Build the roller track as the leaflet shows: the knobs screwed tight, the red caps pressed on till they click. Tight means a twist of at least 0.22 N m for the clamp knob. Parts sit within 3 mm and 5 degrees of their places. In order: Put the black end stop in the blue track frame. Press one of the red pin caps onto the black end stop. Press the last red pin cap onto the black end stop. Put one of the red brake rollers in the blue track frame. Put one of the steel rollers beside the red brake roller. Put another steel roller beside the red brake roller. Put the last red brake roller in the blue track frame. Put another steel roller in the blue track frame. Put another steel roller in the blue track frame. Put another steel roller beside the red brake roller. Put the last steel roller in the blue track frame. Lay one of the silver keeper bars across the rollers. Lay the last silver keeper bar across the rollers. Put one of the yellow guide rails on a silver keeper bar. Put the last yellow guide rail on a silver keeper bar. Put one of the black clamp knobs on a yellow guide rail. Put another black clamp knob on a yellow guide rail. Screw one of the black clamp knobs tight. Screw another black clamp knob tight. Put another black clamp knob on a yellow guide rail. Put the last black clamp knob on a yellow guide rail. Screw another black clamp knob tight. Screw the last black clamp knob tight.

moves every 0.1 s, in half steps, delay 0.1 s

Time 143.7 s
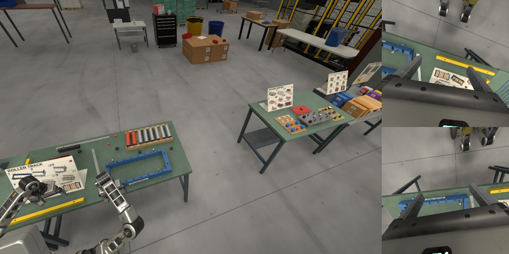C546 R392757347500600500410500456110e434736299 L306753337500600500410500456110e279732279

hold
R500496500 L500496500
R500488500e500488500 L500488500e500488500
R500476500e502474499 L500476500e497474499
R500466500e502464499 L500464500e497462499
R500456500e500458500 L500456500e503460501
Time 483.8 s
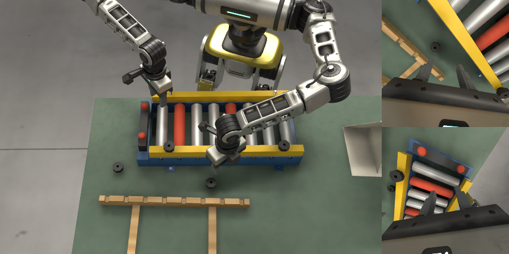C557 R470762445500600500440500580045e422691498 L517779392500600501577499564056e582706416

L464522485499484501500
L483518491
L496510496499498501500
hold
L500502500
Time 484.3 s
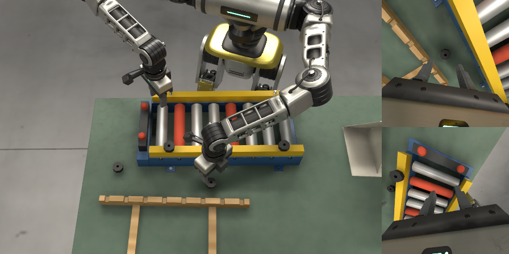C557 R470762445500600500441500580045e422691497 L512783390500600500572500569056e576709417

hold
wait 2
L500520500500502500500
L500542500
R500500500 L499558501500504500500
L499564501
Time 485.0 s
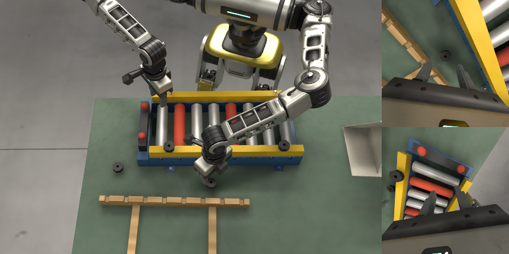C557 R470762445500600500441500580045e422691497 L512789390500600500573500568056e575714417

L500558500500502500500
L500548500
L499534499
L500522500
L500510500
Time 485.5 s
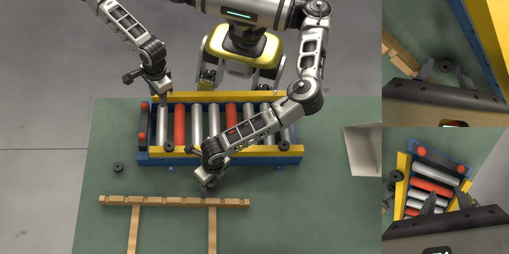C557 R470762445500600500441500580045e422691497 L512803390500600500574500567056e573721417

hold
hold
L500500500500500500460
L500500500500500500460
L500500500500500500460
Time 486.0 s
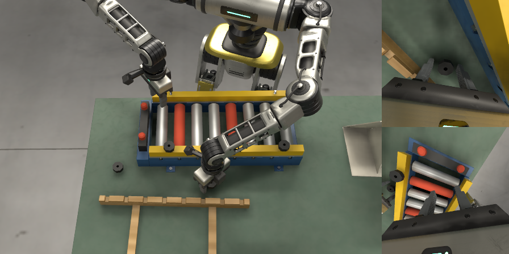C557 R470762445500600500441500580045e422691497 L512803390500600500574500567032e573721417

L500500500500500500468
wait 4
R488506484500480500511 L500478500
R473512468500458500500 L500456500
R462516454500440500500 L500448500
R455518444500426500500 L500452500e506464500
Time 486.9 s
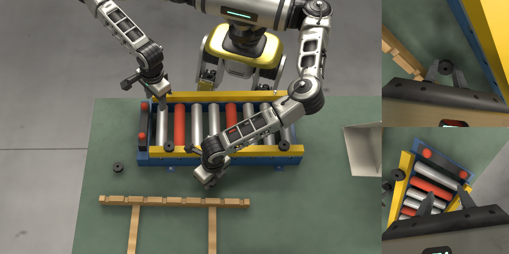C557 R466764441500600500425500566056e422694495 L512797390500600500574500567032e574717417

R448516439500418500500 L500470500e500476500
R445514436497416500500
R447512435497414500500e509518475
R447510435499414501500e515516466
R447514435500414500500e518522464
